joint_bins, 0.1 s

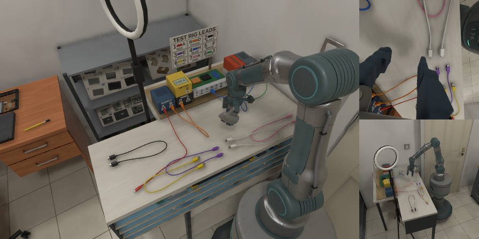R joints 8 7 124 1 46 -63, 436 -53 98, 4 1 -100, -81 58 -3, 60. Torso joints 90. Base. Camera -101 427 873, 63 -27 -73, -45 -89 -6

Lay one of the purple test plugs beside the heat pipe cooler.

120 122 140 129 122 117 171 128 128 128 128
